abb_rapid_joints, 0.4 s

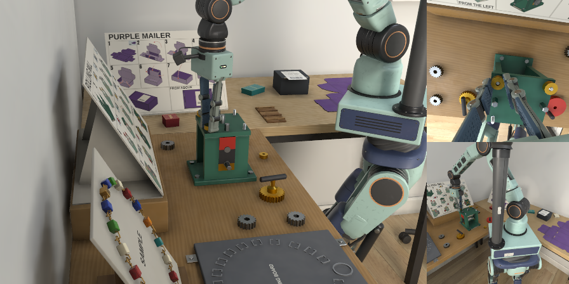R joints -48 31 2 95 -2 54 -8, 368 396 176, 1 0 -100, 86 -51 1, 24. Torso joints 389. Base. Camera -116 1446 633, 37 -83 -41, -91 -42 3
MoveAbsJ [-48.0,31.2,2.3,94.8,-1.9,53.5,-8.1], vmax, fine, tool0;
g_MoveTo 24.0;
Set_torso [388.9];
Set_base [0.0,0.0,0.0];

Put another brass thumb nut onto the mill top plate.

MoveAbsJ [-57.5,31.8,-10.5,94.6,6.5,53.8,36.5], vmax, fine, tool0;
g_MoveTo 1.1;
Set_base [-0.3,0.1,0.0];
